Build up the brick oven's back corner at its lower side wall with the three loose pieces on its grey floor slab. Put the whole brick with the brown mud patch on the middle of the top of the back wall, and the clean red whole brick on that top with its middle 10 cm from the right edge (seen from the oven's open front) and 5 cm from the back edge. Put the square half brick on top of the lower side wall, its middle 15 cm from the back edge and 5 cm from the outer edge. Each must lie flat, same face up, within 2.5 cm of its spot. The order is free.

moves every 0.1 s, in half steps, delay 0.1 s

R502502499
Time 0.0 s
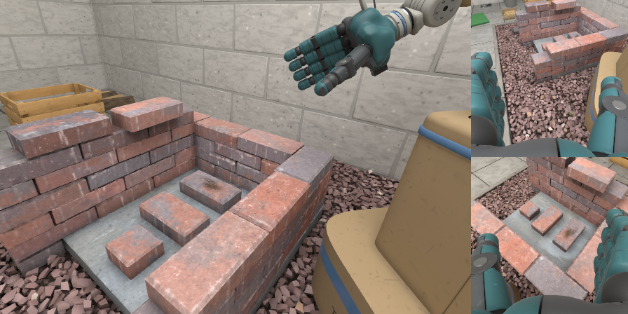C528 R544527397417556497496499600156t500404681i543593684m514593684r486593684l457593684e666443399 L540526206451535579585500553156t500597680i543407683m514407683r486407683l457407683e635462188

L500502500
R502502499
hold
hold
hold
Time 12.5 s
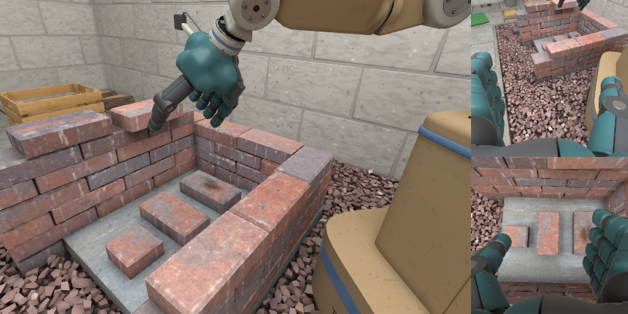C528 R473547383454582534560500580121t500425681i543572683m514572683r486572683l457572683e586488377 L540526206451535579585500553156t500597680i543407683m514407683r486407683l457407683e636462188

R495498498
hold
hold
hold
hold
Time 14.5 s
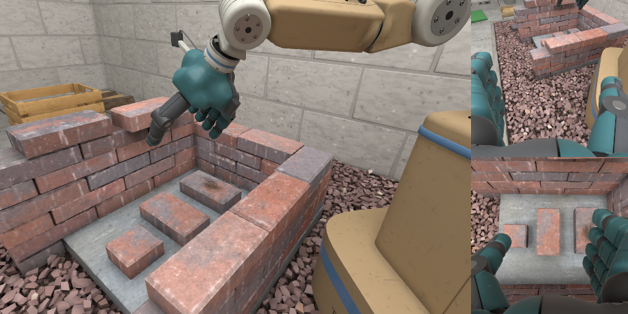C528 R472555383455582535561499579121t500425681i543572683m514572683r486572683l457572683e583495376 L541534206451536580585500553156t500597680i543407683m514407683r486407683l457407683e635468188

R503542501e496540501 L501542502e494536496
R500538500e494540502 L501538502e496534495
R500542500e494540502 L500540500e496534495
R501542502500500500500e494540502 L500542500e494534496
R503540501e495542504 L501540502e496534495
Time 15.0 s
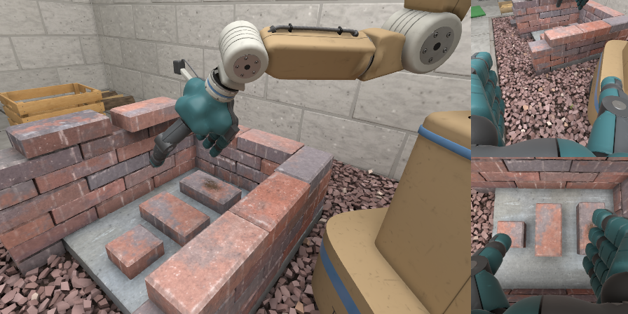C528 R472569383455582535561500579121t500425681i543572683m514572683r486572683l457572683e583506377 L541548206451536580585500553156t500597680i543407683m514407683r486407683l457407683e634479187

R503540501e495542504 L501540502500500500500e496534495
R500542500e494542502 L502540499e495534493
R500542500e492542503 L502542499e495534493
R500540500e495542504 L500540500e495534493
R498538501e495542504 L498538501e495532493
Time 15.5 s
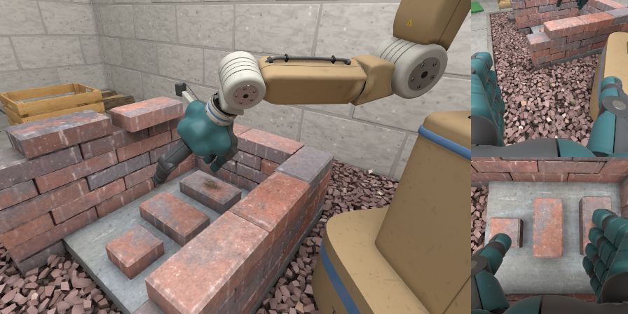C528 R473579383455582535561499579121t500425681i543572683m514572683r486572683l457572683e583518378 L541558206451536580585499552156t500597680i543407683m514407683r486407683l457407683e633488186

R497538499e493542505 L498538501e495532493
R497532499e495540504 L500532500e499528490
R498522501e496536506 L500522500e500520489
R498506501499500503500 L498508501499500503500
R498500501
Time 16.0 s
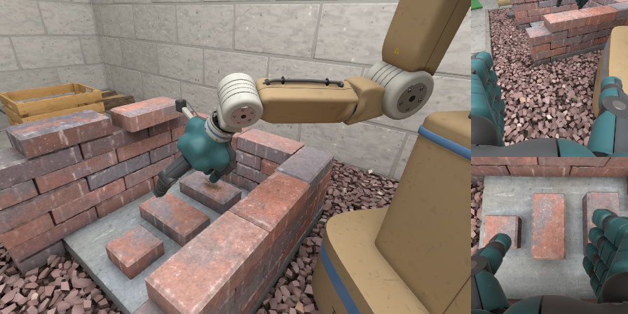C528 R472587383455582535561500579121t500425681i543572683m514572683r486572683l457572683e582529379 L540567206451536580585500553156t500597680i543407683m514407683r486407683l457407683e633495183

hold
hold
hold
hold
hold
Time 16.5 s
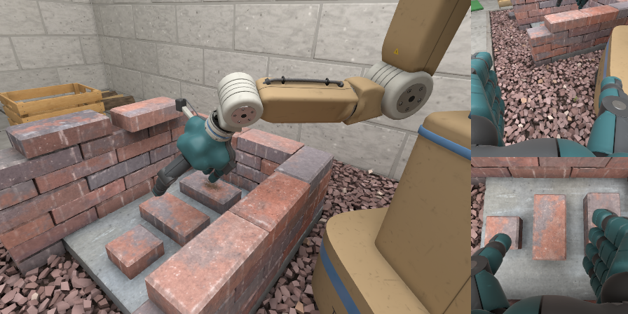C528 R472587383454582535561500579121t500425681i543572683m514572683r486572683l457572683e582529380 L540567206451536579585501552156t500597680i543407683m514407683r486407683l457407683e633495183

hold
hold
hold
hold
hold
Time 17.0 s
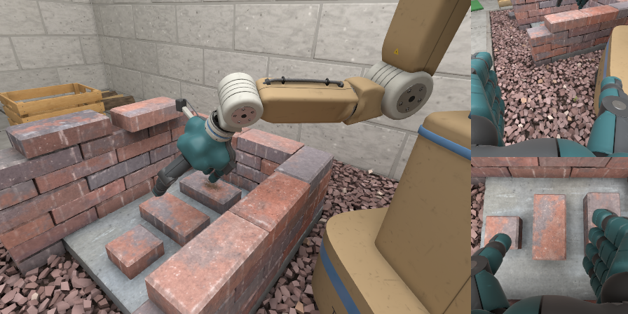C528 R472587383454582535561500579121t500425681i543572683m514572683r486572683l457572683e582529380 L540567206451536579585500553156t500597680i543407683m514407683r486407683l457407683e633496183

hold
hold
hold
hold
hold
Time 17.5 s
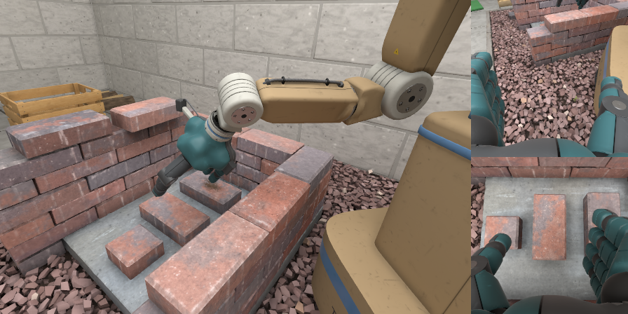C528 R472587383454582535561500579121t500425681i543572683m514572683r486572683l457572683e582529380 L540567206451536579585500553156t500597680i543407683m514407683r486407683l457407683e633496183

hold
hold
hold
hold
hold
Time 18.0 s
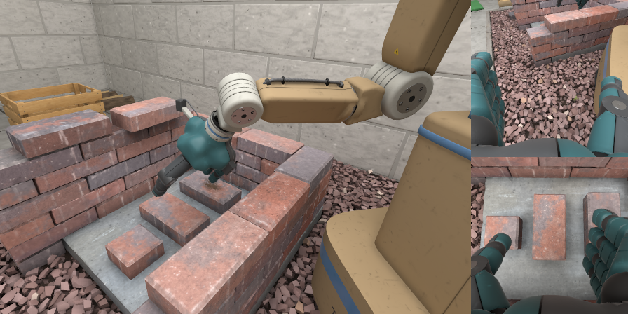C528 R472587383454582535561500579121t500425681i543572683m514572683r486572683l457572683e582529380 L540567206451536579585500553156t500597680i543407683m514407683r486407683l457407683e633496183

hold
hold
hold
hold
R495510504496500495500
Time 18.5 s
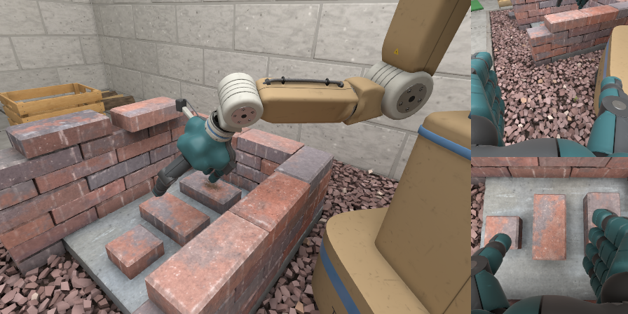C528 R472587383454582535561500579121t500425681i543572683m514572683r486572683l457572683e582529380 L540567206451536579585500553156t500597680i543407683m514407683r486407683l457407683e633496183

R488520508493500492500
R482528510491500486500
R479534514487500481500
R474538518484498480500
R473544520484498478500
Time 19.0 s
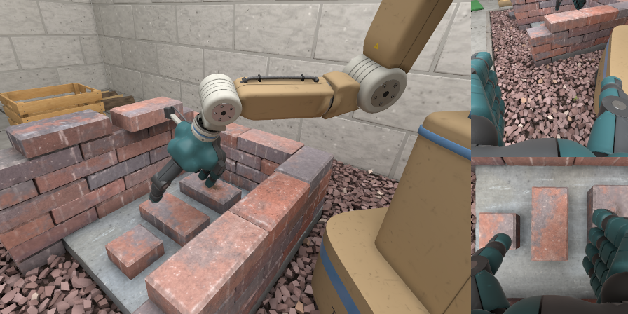C528 R468594386465589528561500579121t500425681i543572683m514572683r486572683l457572683e573527386 L540567206451536579585500553156t500597680i543407683m514407683r486407683l457407683e633496183

R471544521481500477500
R471542521481500477500
R477536519484498480500
R480532516488498483500
R485524512492500488500
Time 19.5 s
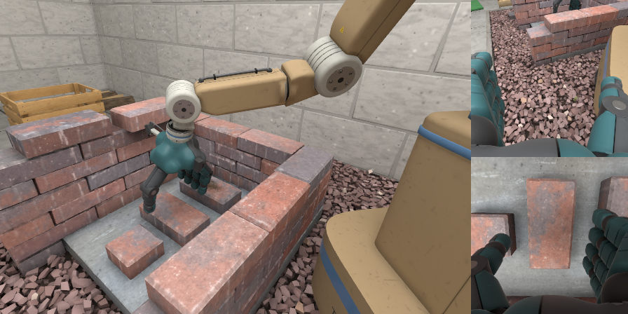C528 R461605391484598513560500580121t500425681i543572683m514572683r486572683l457572683e553521393 L540567206451536579585500553156t500597680i543407683m514407683r486407683l457407683e633496183

R490516508493500492500
R496508506
hold
hold
hold
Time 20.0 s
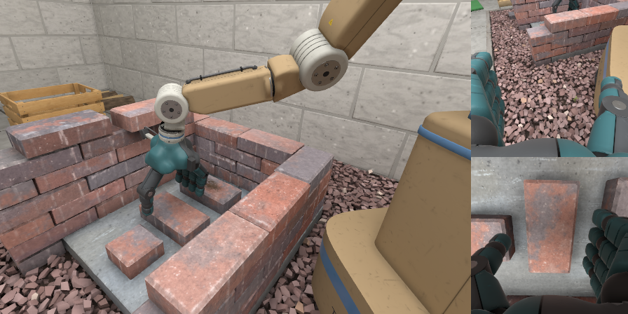C528 R459608392489599508561500580121t500425681i543572683m514572683r486572683l457572683e545518393 L540567206451536579585500553156t500597680i543407683m514407683r486407683l457407683e633495183

hold
R501502497
hold
hold
R500500500
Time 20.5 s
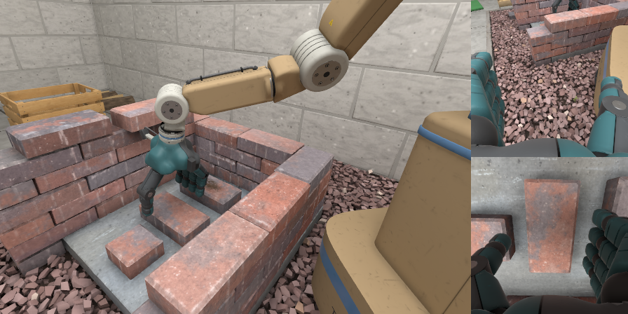C528 R459608392489599509561500580121t500425681i543572683m514572683r486572683l457572683e545518393 L540567206451536579585500553156t500597680i543407683m514407683r486407683l457407683e633496183

hold
hold
hold
hold
hold
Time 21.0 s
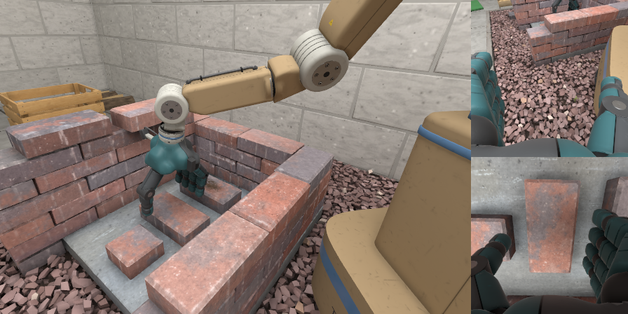C528 R459608392489599509561500580121t500425681i543572683m514572683r486572683l457572683e545518393 L540567206451536579585500553156t500597680i543407683m514407683r486407683l457407683e633496183

hold
hold
hold
hold
hold
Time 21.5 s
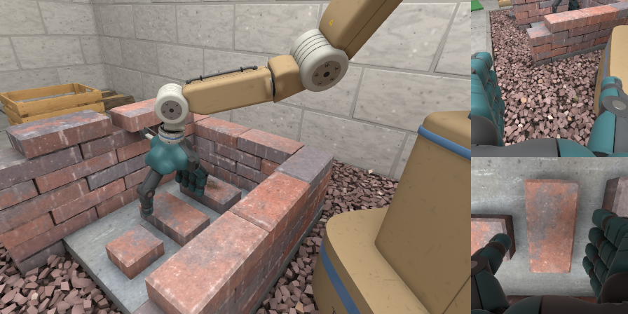C528 R459608392489599509561500580121t500425681i543572683m514572683r486572683l457572683e545518393 L540567206451536579585500553156t500597680i543407683m514407683r486407683l457407683e633496183

hold
hold
hold
hold
hold
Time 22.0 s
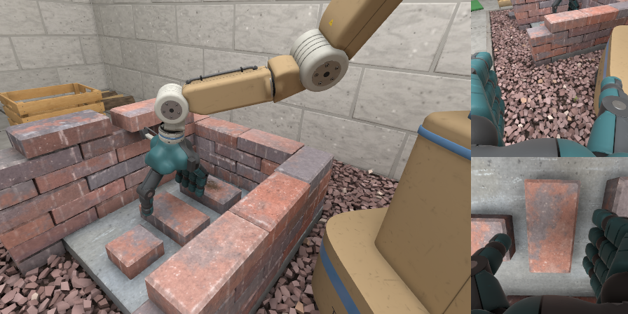C528 R459608392489599509561500580121t500425681i543572683m514572683r486572683l457572683e545518393 L540567206451536579585500553156t500597680i543407683m514407683r486407683l457407683e633496183

hold
hold
hold
hold
hold
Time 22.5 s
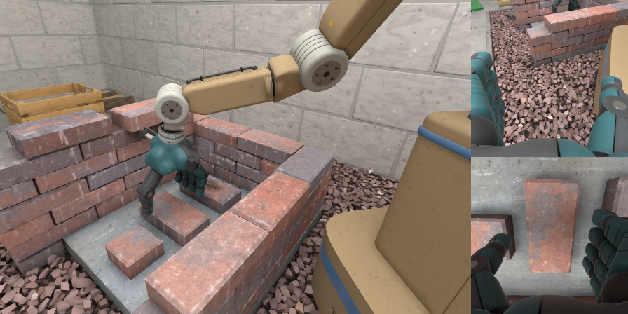C528 R459608392489599509561500580121t500425681i543572683m514572683r486572683l457572683e545518393 L540567206451536579585500553156t500597680i543407683m514407683r486407683l457407683e633496183

hold
hold
hold
hold
hold
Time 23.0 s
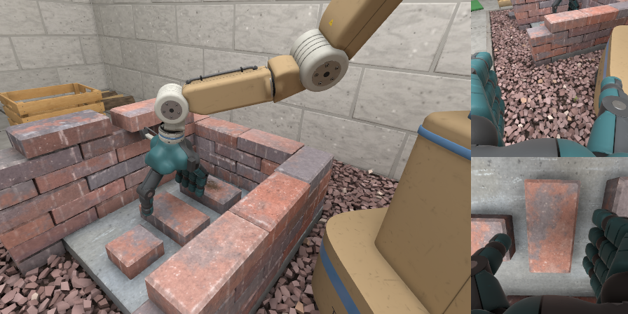C528 R459608392489599509561500580121t500425681i543572683m514572683r486572683l457572683e545518393 L540567206451536579585500553156t500597680i543407683m514407683r486407683l457407683e633496183

hold
hold
hold
hold
hold
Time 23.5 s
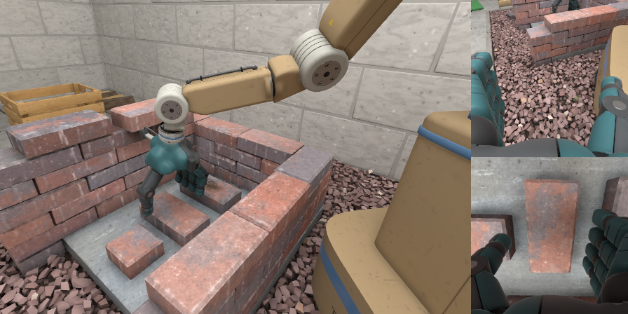C528 R459608392489599509561500580121t500425681i543572683m514572683r486572683l457572683e545518393 L540567206451536579585500553156t500597680i543407683m514407683r486407683l457407683e633495183

hold
hold
hold
hold
hold
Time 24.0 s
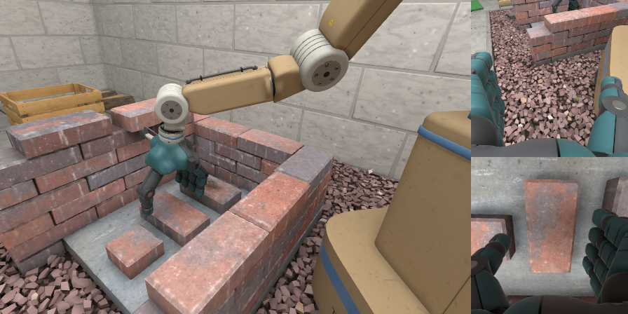C528 R459608392489599509561500580121t500425681i543572683m514572683r486572683l457572683e545518393 L540567206451536579585500553156t500597680i543407683m514407683r486407683l457407683e633495183

hold
hold
hold
hold
hold
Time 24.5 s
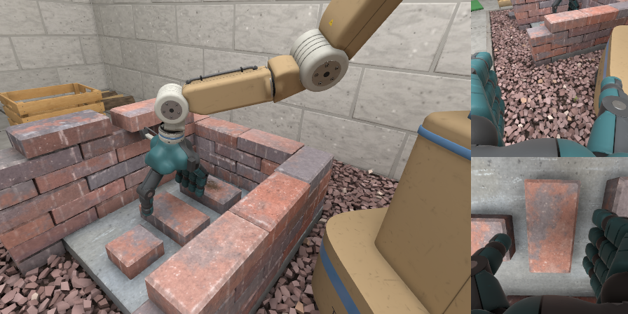C528 R459608392489599509561500580121t500425681i543572683m514572683r486572683l457572683e545518393 L540567206451536579585500553156t500597680i543407683m514407683r486407683l457407683e633495183

R504514501
R508530499t500504500i500498500m500498500r500498500l500498500
R508546497500502500500t500502500
R506552498t500504500
R504550499t500509501i500495501m500495501r500495501l500495501
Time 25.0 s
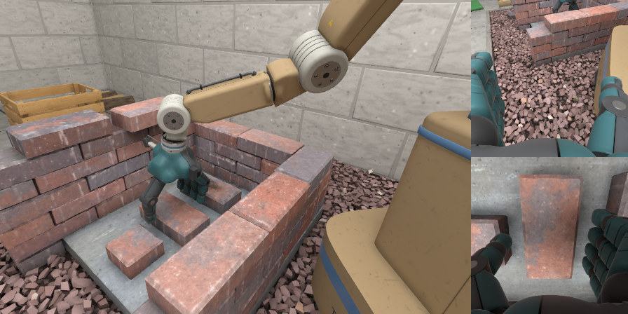C528 R460616392489599509561500579118t500427680i543571683m514571683r486571683l457571683e544519391 L540567206451536579585500553156t500597680i543407683m514407683r486407683l457407683e633495183

R503540501t500501500i500499500m500499500r500499500l500499500
R500526500t500499500
R504520499
R501510497
hold
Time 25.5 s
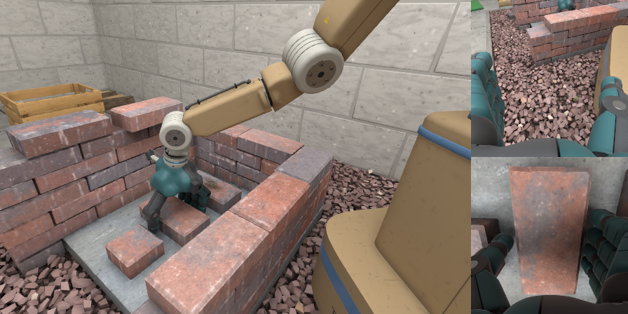C528 R461624392489599509561500579115t500429681i543570684m514570684r486570684l457570684e540518386 L540567206451536579585500553156t500597680i543407683m514407683r486407683l457407683e633495183

hold
hold
hold
hold
hold
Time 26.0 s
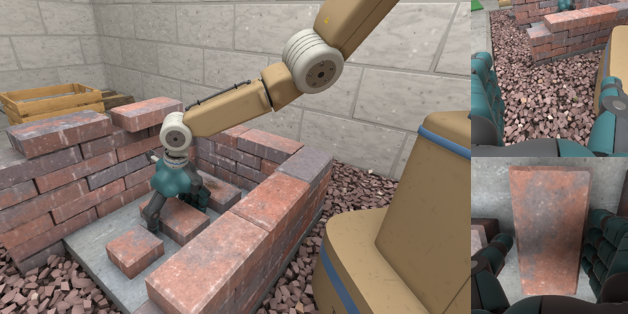C528 R460624392489599509561500579116t500428681i543570683m514570683r486570683l457570683e540518386 L540567206451536579585500553156t500597680i543407683m514407683r486407683l457407683e633495183

hold
hold
hold
hold
hold
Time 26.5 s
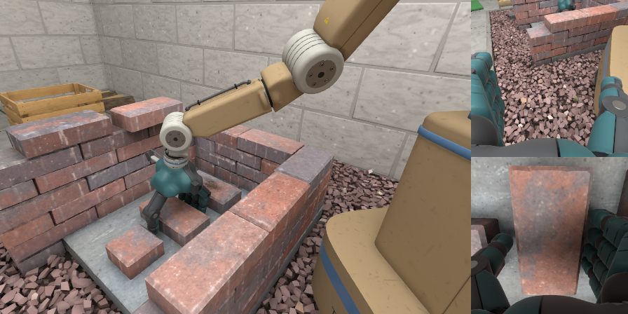C528 R460624392489599509561500579116t500428681i543570683m514570683r486570683l457570683e540518386 L540567206451536579585500553156t500597680i543407683m514407683r486407683l457407683e633495183

hold
hold
hold
hold
hold
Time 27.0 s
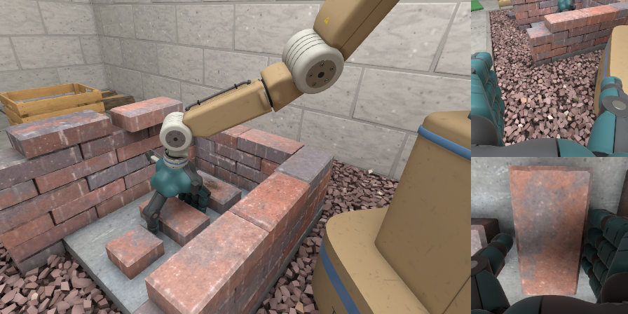C528 R460624392489599509561500579116t500428681i543570683m514570683r486570683l457570683e540518386 L540567206451536579585500553156t500597680i543407683m514407683r486407683l457407683e633495183

hold
Ri500499500m500499500r500499500l500499500
Rt500505500i500494500m500494500r500494500l500494500
Rt500511500i500488500m500488500r500488500l500488500
Ri500488500m500488500r500488500l500488500
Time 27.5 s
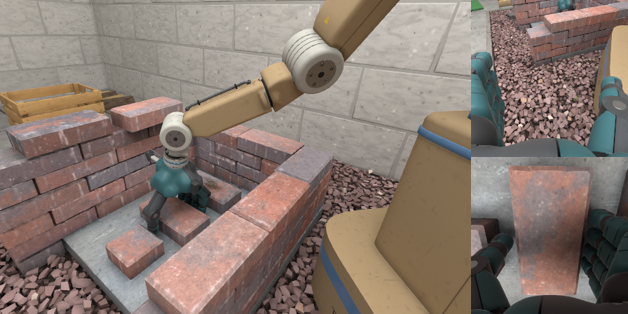C528 R460624392489599509561500579112t500429681i543567683m514567683r486567683l457567683e540518386 L540567206451536579585500553156t500597680i543407683m514407683r486407683l457407683e633495183

Rt500511500i500488500m500488500r500488500l500488500
Rt500511500i500499500m500499500r500495500l500495500
Rt500501500i500500501m500500501r500500501l500500501
Rt500509500i500497500m500497500r500497500l500497500
Rt500517499i500492500m500492500r500492500l500492500
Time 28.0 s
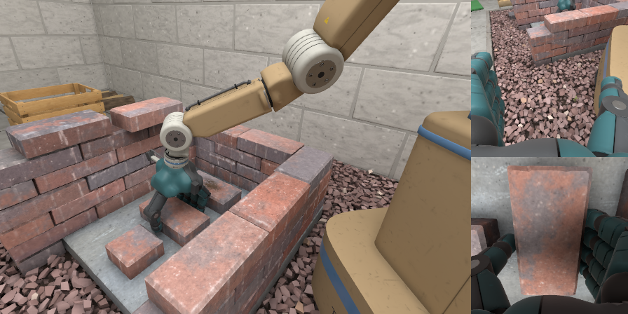C528 R461624392489599509561499579096t500438681i543559684m514559684r486559684l457559684e540518386 L540567206451536579585500553156t500597680i543407683m514407683r486407683l457407683e633495183

Rt500520499i500490500m500490500r500490500l500490500
Rt500521498i500488499m500488499r500488499l500488499
Rt500521498
hold
hold
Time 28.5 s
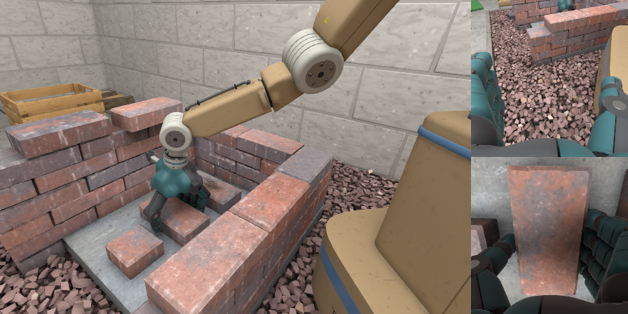C528 R461624392489599509561499579093t500439680i543558684m514558684r486558684l457558684e539518386 L540567206451536579585500553156t500597680i543407683m514407683r486407683l457407683e633495183

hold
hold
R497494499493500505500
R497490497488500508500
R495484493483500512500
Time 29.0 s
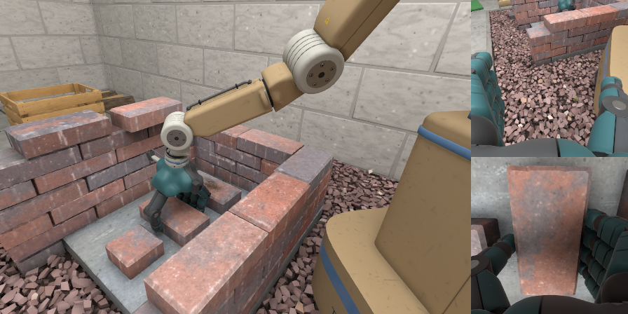C528 R461624392488599507561502579093t500439680i543557683m514557683r486557683l457557683e540518387 L540567206451536579585500553156t500597680i543407683m514407683r486407683l457407683e633495183

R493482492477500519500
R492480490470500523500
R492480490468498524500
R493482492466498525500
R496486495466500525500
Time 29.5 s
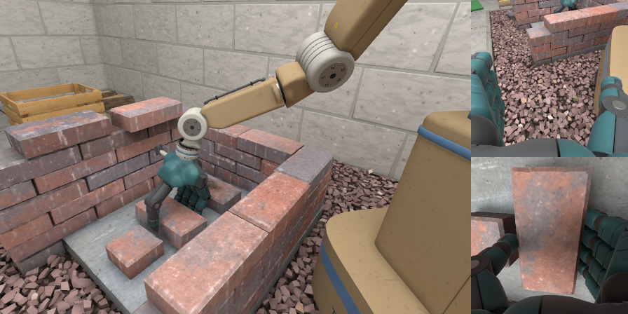C528 R459621390473595487559528576094t500438680i543558683m514558683r486558683l457558683e549519395 L540567206451536579585500553156t500597680i543407683m514407683r486407683l457407683e633495183

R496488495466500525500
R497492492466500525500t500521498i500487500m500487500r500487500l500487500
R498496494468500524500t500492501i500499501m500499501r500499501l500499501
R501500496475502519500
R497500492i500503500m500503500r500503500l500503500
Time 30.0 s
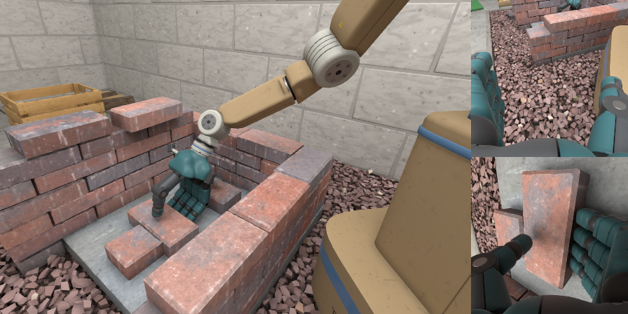C528 R458619389455582464550557565064t500459679i543549683m514549683r486549683l457549683e555518402 L540567206451536579585500552156t500597680i543407683m514407683r486407683l457407683e633495183

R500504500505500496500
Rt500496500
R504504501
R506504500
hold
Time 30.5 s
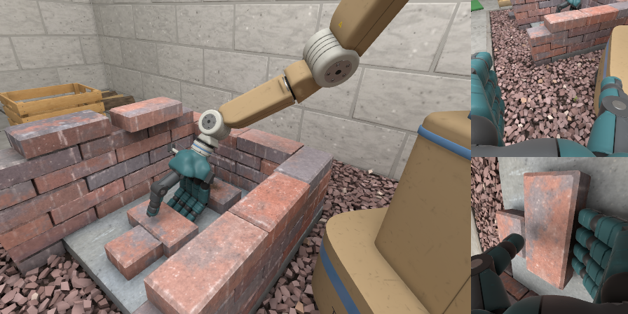C528 R458618389454581463550558564080t500446680i543552683m514552683r486552683l457552683e555518403 L540567206451536579585500553156t500597680i543407683m514407683r486407683l457407683e633496183

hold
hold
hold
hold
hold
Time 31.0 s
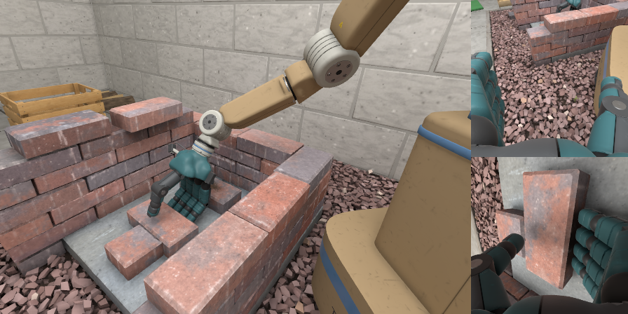C528 R458618389454581462550558564080t500446680i543552683m514552683r486552683l457552683e555518403 L540567206451536579585500552156t500597680i543407683m514407683r486407683l457407683e633496183

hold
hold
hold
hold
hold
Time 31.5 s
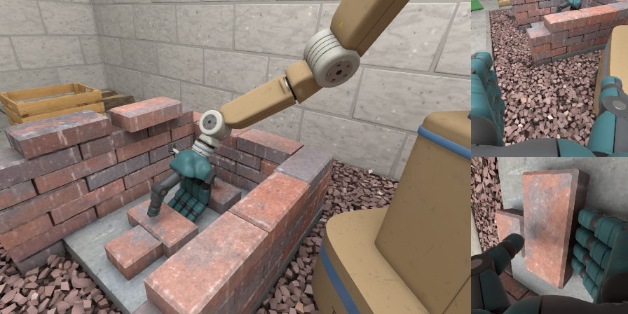C528 R458619389454581462550558564080t500446680i543552683m514552683r486552683l457552683e555518403 L540567206451536579585500552156t500597680i543407683m514407683r486407683l457407683e633496183

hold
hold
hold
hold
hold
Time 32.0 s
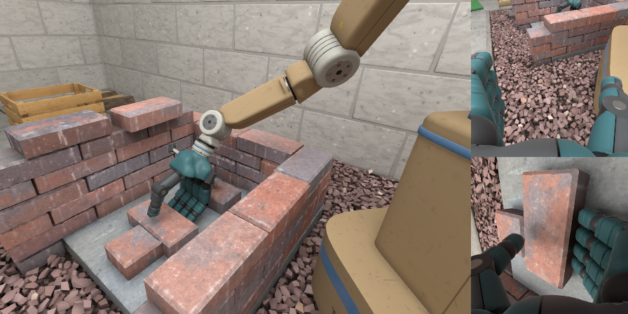C528 R458619389454581462550558564080t500446680i543552683m514552683r486552683l457552683e555518403 L540567206451536579585500552156t500597680i543407683m514407683r486407683l457407683e633496183

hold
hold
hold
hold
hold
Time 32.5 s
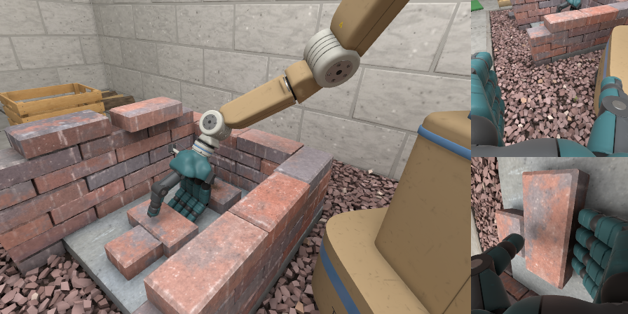C528 R458619389454581462550558564080t500446680i543552683m514552683r486552683l457552683e555518403 L540567206451536579585500552156t500597680i543407683m514407683r486407683l457407683e633496183

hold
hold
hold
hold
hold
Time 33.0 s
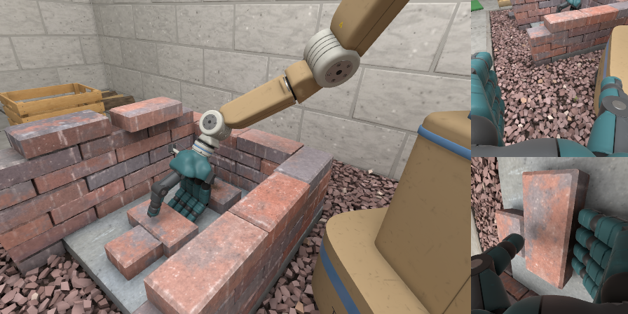C528 R458619389454581463550558564080t500446680i543552683m514552683r486552683l457552683e555518403 L540567206451536579585500552156t500597680i543407683m514407683r486407683l457407683e633496183

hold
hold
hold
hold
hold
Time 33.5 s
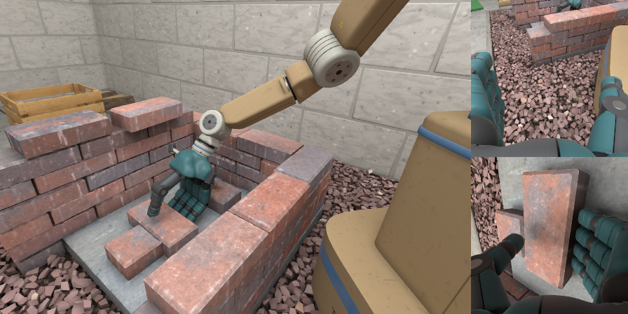C528 R458619389454581463550558564080t500446680i543552683m514552683r486552683l457552683e555518403 L540567206451536579585500552156t500597680i543407683m514407683r486407683l457407683e633496183

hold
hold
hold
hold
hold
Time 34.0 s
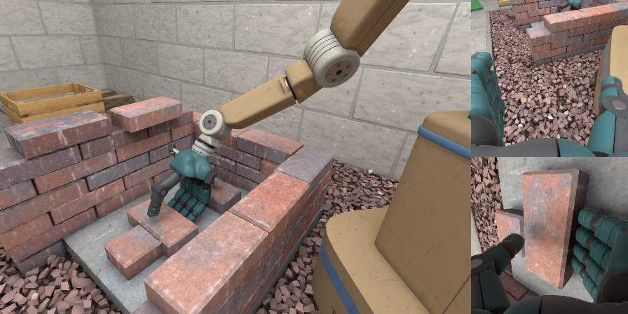C528 R458619389454581462550558564080t500446680i543552683m514552683r486552683l457552683e555518403 L540567206451536579585500552156t500597680i543407683m514407683r486407683l457407683e633496183

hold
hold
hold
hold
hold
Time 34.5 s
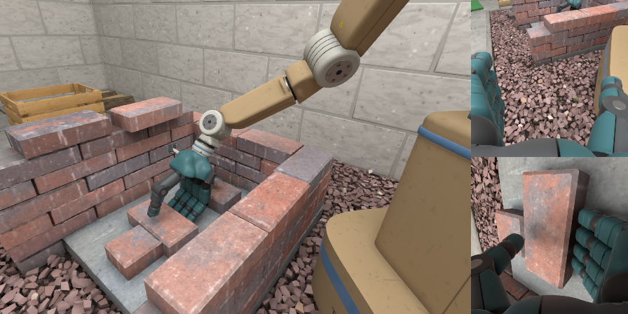C528 R458619389454581462550558564080t500446680i543552683m514552683r486552683l457552683e555518403 L540567206451536579585500552156t500597680i543407683m514407683r486407683l457407683e633496183

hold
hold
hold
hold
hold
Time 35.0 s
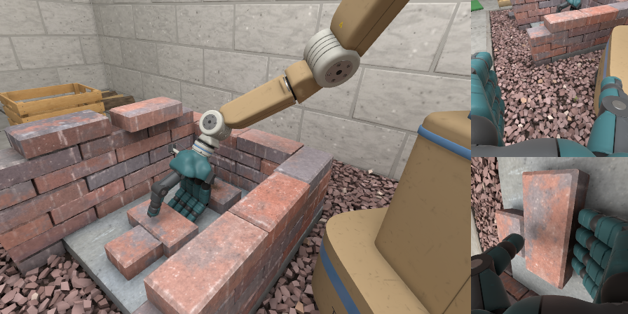C528 R458619389454581462550558564080t500446680i543552683m514552683r486552683l457552683e555518403 L540567206451536579585500552156t500597680i543407683m514407683r486407683l457407683e633496183

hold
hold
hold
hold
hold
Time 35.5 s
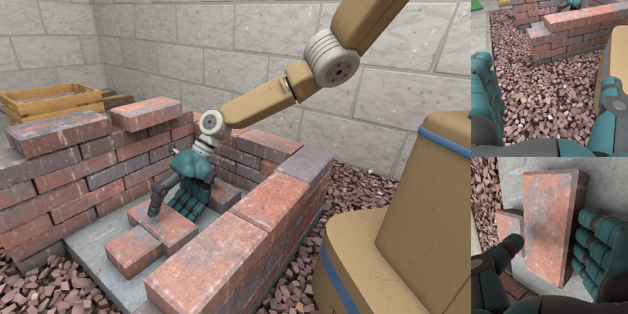C528 R458619389454581462550558564080t500446680i543552683m514552683r486552683l457552683e555518403 L540567206451536579585500552156t500597680i543407683m514407683r486407683l457407683e633496183

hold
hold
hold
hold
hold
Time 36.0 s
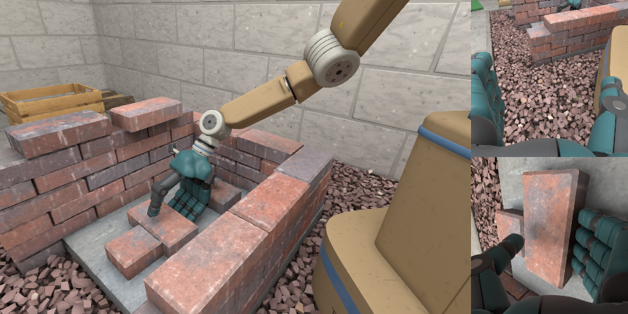C528 R458619389454581462550558564080t500446680i543552683m514552683r486552683l457552683e555518403 L540567206451536579585500552156t500597680i543407683m514407683r486407683l457407683e633496183

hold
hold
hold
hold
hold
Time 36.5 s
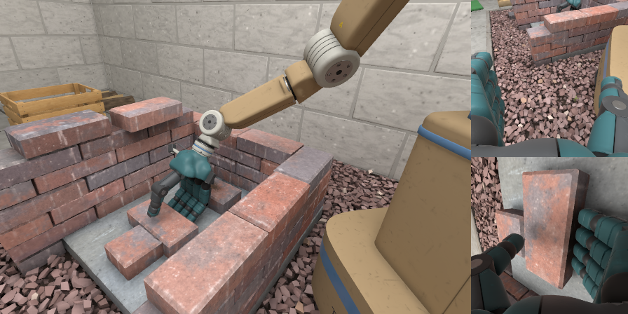C528 R458619389454581462550558564080t500446680i543552683m514552683r486552683l457552683e555518403 L540567206451536579585500552156t500597680i543407683m514407683r486407683l457407683e633496183

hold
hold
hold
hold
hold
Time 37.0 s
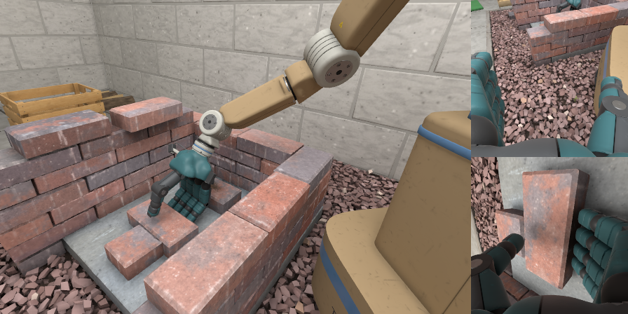C528 R458619389454581462550558564080t500446680i543552683m514552683r486552683l457552683e555518403 L540567206451536579585500552156t500597680i543407683m514407683r486407683l457407683e633496183

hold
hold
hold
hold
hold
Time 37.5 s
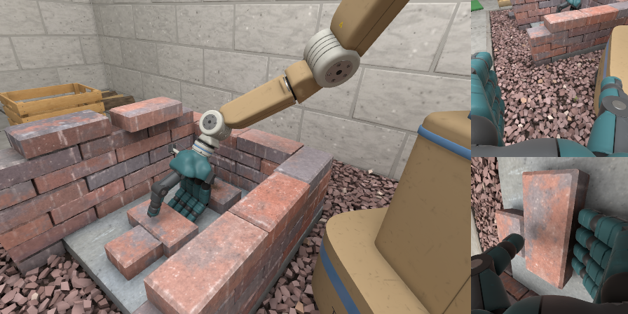C528 R458619389454581462550558564080t500446680i543552683m514552683r486552683l457552683e555518403 L540567206451536579585500552156t500597680i543407683m514407683r486407683l457407683e633496183

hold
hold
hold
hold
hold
